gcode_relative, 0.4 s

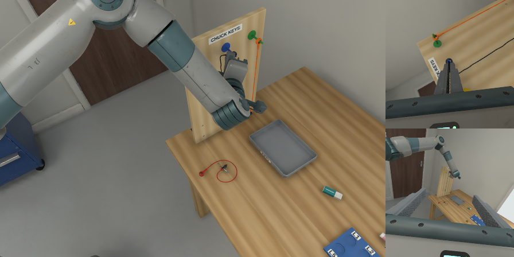R 538 -61 1371, -14 98 -15, 98 16 9, 128. L 426 847 1228, -32 92 -21, -24 -30 -93, 4. Camera 635 215 1781, -31 52 -80, 91 39 -10

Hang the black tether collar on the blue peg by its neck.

T2 G91 G1 X-11.0 Y7.5 Z-1.1 A0.0 B0.0 C0.0 S0.0
